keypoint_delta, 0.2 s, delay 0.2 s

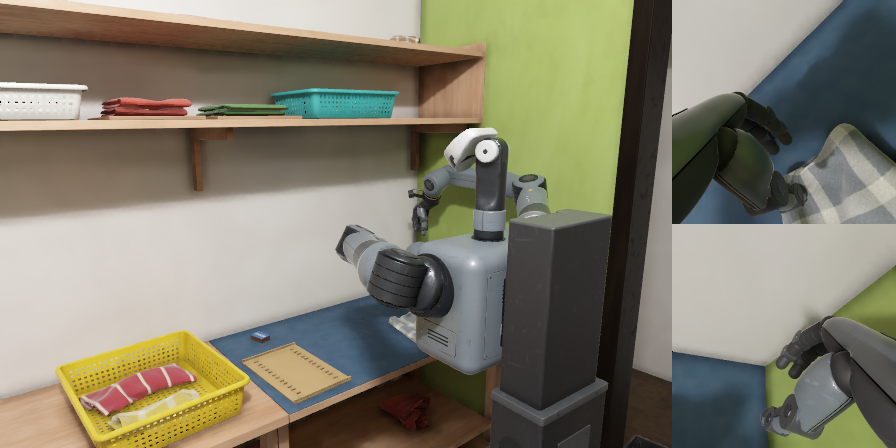R 311 388 1759, 0 100 0, -14 0 99, 45, tips 17 16 124, 26 78 124, 6 78 125, -15 78 121. L 215 599 1547, 0 100 -3, 49 -2 -87, 45, tips 17 -16 124, 26 -77 124, 6 -77 125, -15 -77 121. Base. Camera 663, 0 20 98, 100 2 0

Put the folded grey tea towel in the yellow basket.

R500500500t500500500i501501500m500500500r500500500 L507512506502500496501500506t500501500i500500500m500499500r500499500 B500500500
